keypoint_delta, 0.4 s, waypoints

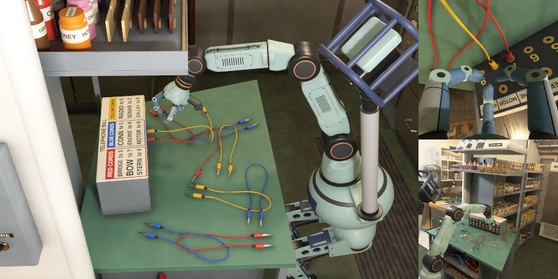R -146 1014 1300, -46 89 -5, -71 -40 -59, 18, tips 0 -17 133, 15 8 133, -15 9 133. Base. Camera 1112, 1 65 76, 100 -2 0

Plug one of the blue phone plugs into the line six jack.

R548506493531507526499503548t500495500i504503500m496503500 B500500500
